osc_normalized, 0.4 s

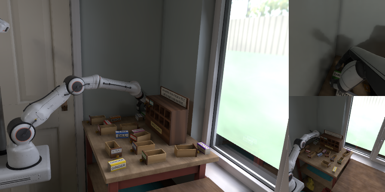R 872 298 46, 1 47 -88, 100 -1 0, 25, tips 22 34 177, 22 99 178, 9 61 105, -14 57 94, -30 56 85. Base. Camera 188 -1279 600, 39 89 -25, 92 -39 3

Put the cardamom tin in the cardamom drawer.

[-0.002, 0.000, -0.058, -0.001, 0.002, -0.006, 0.63, 0.000, 0.000, 0.000, 0.000, 0.000, 0.000, 0.000, 0.000, 0.000, 0.000, 0.000, 0.000, 0.000, 0.000, 0.000, 0.000, 0.000, 0.000]
